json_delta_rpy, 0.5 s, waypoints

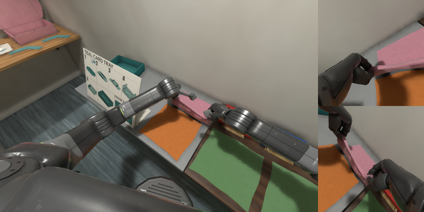R 467 -145 888, 6 13 -99, 99 7 7, 0, tips 18 47 120, 22 61 126, 4 57 125, -13 52 122, -27 54 109. L 554 53 889, 8 6 -100, -99 13 -7, 0, tips 16 -48 120, 18 -62 126, 3 -57 125, -13 -52 122, -27 -55 109. Base. Head 14 52. Camera 68 17 1443, 59 15 -79, 24 -97 0

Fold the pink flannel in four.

{"right": {"position": {"x": 38.1, "y": -18.0, "z": 8.9}, "rotation": {"roll": -4.5, "pitch": -1.4, "yaw": 6.8}, "thumb": {"thumb_x": 1.2, "thumb_y": 21.1, "thumb_z": -11.3}, "index": {"index_x": -2.4, "index_y": -22.0, "index_z": -9.2}, "middle": {"middle_x": 0.9, "middle_y": -8.4, "middle_z": -4.1}, "ring": {"ring_x": 0.0, "ring_y": 0.3, "ring_z": 0.0}, "little": {"little_x": -0.1, "little_y": 0.4, "little_z": 0.0}}, "left": {"position": {"x": 38.4, "y": -18.6, "z": 8.4}, "rotation": {"roll": -0.9, "pitch": -1.0, "yaw": 1.4}, "thumb": {"thumb_x": 3.7, "thumb_y": -21.1, "thumb_z": -11.5}, "index": {"index_x": 1.2, "index_y": 22.1, "index_z": -8.8}, "middle": {"middle_x": 1.2, "middle_y": 8.5, "middle_z": -4.0}, "ring": {"ring_x": 0.0, "ring_y": 0.1, "ring_z": 0.0}, "little": {"little_x": -0.1, "little_y": -0.4, "little_z": 0.0}}, "base": {"forward": 0.0, "left": 0.1, "turn_left": 0.0}}
